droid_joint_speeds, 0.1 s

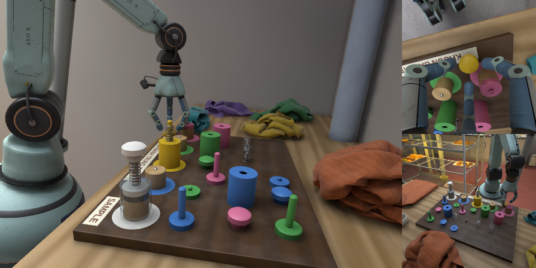R joints -19 -10 124 -4 55 -14, 296 100 68, 0 0 -100, 82 58 0, 47, tips 0 -31 146, 27 16 146, -27 16 146. Torso joints 146. Base. Camera 368 -687 297, 3 95 -31, 100 -2 4

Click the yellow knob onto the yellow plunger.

[0.01, 0.08, 0.09, -0.01, -0.17, 0.01, 0.67, 0.000, 0.000, 0.000, 0.000, 0.000, 0.000, 0.000, 0.000, 0.000, 0.000, 0.000, 0.000, 0.00]
